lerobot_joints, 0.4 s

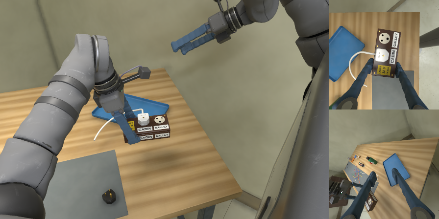R joints 139 2 124 130 74 97 39, 470 -425 291, 77 30 -56, -1 -87 -49, 50. L joints 70 -2 -68 78 -142 120 75, 468 -154 150, -17 -22 -96, -66 75 -6, 64. Camera 124 215 624, 42 -65 -63, -84 -54 0
{"right_j1.pos": 139.0, "right_j2.pos": 1.9, "right_j3.pos": 123.9, "right_j4.pos": 130.1, "right_j5.pos": 74.3, "right_j6.pos": 96.8, "right_j7.pos": 39.4, "right_grip.pos": 40, "left_j1.pos": 70.5, "left_j2.pos": -1.9, "left_j3.pos": -67.9, "left_j4.pos": 78.3, "left_j5.pos": -142.3, "left_j6.pos": 120.1, "left_j7.pos": 75.1, "left_grip.pos": 52}

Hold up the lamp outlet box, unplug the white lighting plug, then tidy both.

{"right_j1.pos": 140.0, "right_j2.pos": -3.4, "right_j3.pos": 125.7, "right_j4.pos": 130.6, "right_j5.pos": 74.5, "right_j6.pos": 92.9, "right_j7.pos": 26.1, "right_grip.pos": 40, "left_j1.pos": 70.2, "left_j2.pos": -5.1, "left_j3.pos": -66.5, "left_j4.pos": 77.8, "left_j5.pos": -144.0, "left_j6.pos": 110.4, "left_j7.pos": 100.2, "left_grip.pos": 44}
